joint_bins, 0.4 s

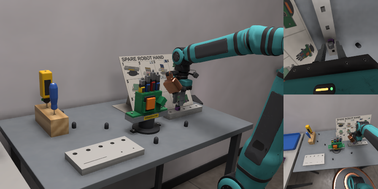R joints 0 -16 124 0 72 -96, 474 0 72, 0 0 -100, -99 -10 0, 32. Camera -465 864 474, 79 -54 -29, -55 -83 7

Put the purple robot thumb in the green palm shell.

128 128 128 128 128 129 74
